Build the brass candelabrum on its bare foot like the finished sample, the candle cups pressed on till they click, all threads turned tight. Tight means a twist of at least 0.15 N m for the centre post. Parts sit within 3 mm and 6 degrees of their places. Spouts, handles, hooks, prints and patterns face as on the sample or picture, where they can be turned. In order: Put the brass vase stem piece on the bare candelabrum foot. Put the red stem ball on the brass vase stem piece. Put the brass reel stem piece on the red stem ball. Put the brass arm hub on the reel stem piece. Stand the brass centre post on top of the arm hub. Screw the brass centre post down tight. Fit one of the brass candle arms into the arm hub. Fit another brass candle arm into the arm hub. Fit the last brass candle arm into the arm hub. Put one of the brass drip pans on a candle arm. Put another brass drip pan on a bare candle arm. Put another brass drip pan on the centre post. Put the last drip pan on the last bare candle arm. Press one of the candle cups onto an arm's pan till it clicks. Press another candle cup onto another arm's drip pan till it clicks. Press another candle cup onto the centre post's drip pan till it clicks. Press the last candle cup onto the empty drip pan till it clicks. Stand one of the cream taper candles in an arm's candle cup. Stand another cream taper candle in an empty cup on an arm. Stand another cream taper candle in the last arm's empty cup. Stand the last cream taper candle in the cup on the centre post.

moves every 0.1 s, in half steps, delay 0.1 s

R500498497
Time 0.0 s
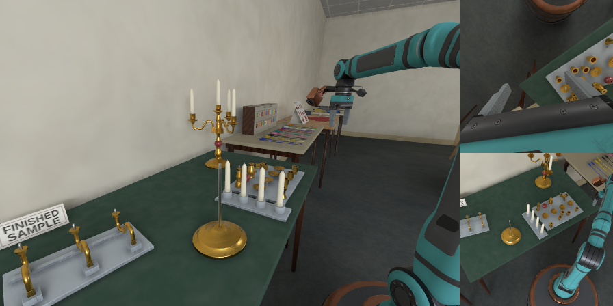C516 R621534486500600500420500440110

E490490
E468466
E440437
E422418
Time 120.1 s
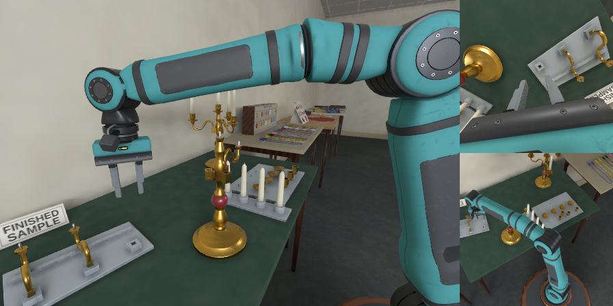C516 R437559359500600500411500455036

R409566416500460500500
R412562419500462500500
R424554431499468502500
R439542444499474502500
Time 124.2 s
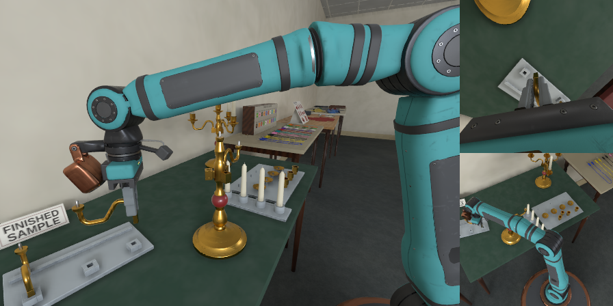C516 R445565355500600500530500405010

R591434525500404500500
R594436525500404500500
R594436525500404500500
R593436525500404500500
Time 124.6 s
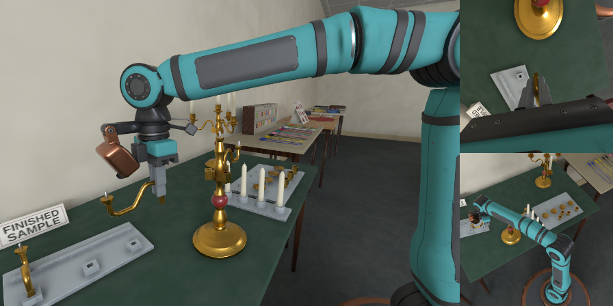C516 R459555359500600500575500434010

R594436527500402500500
R593436525500402500500
R594436525500404500500
R595436526500404500500
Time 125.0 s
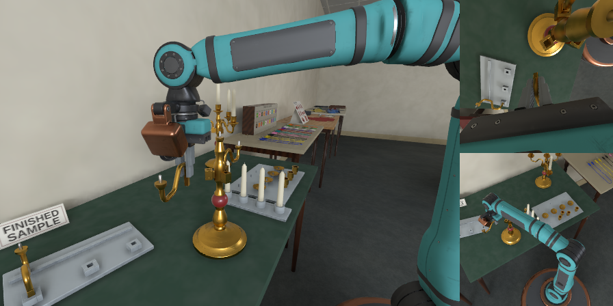C516 R474545363500600500599500483010

R595436527500404500500
R593440527500404500500
R589452528500408500500
R568484524501430498500
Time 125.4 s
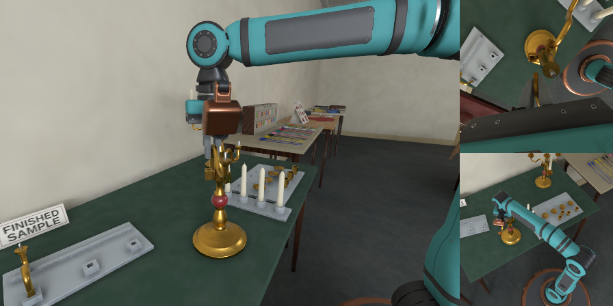C516 R489535367499600500593501537010

R543516516501454498500
R521528508
hold
hold
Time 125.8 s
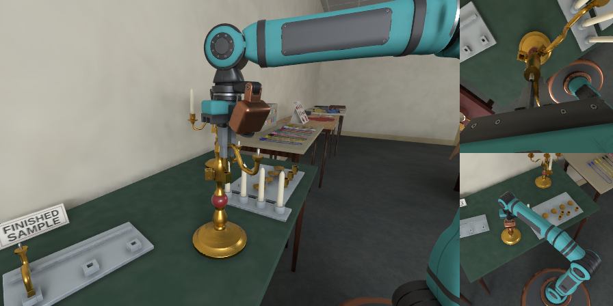C516 R496537370500600500580500560010

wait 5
R503500500498500499500
R503504500
R503508500
R503510500
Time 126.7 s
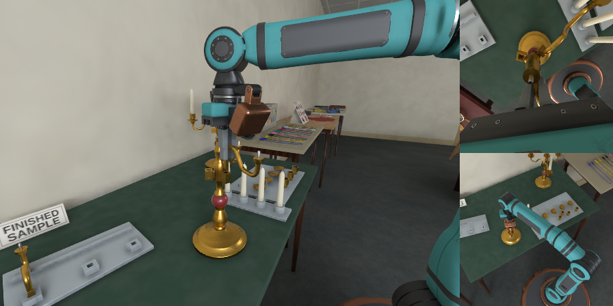C516 R496538370500600500580500560010

R503512500499498502500
R504512501
R504512501
R504512501
